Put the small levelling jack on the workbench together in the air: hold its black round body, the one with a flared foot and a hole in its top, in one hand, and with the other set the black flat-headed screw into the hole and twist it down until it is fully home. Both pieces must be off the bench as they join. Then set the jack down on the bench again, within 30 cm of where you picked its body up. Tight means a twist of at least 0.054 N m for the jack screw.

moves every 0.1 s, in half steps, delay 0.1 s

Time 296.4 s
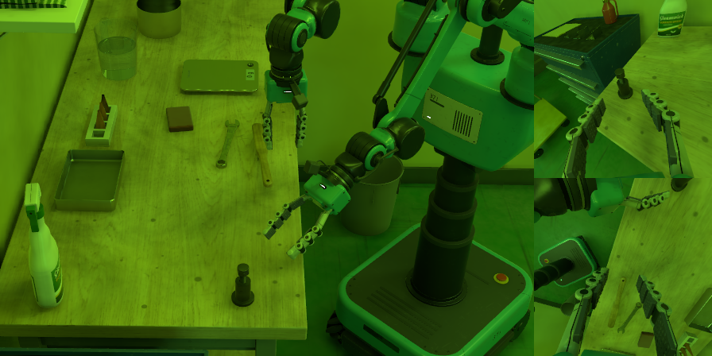C538 R511766625501600500401501487052e570681711 L510795575433551446438500578066e611695655

hold
hold
hold
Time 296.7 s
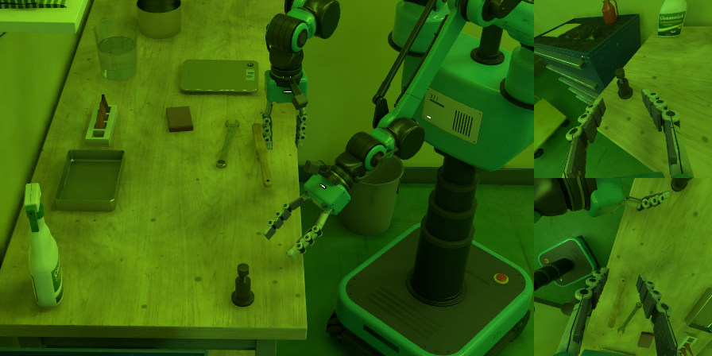C538 R511766625501600500401501487052e570681711 L510795575433551446438500578066e611695655

done
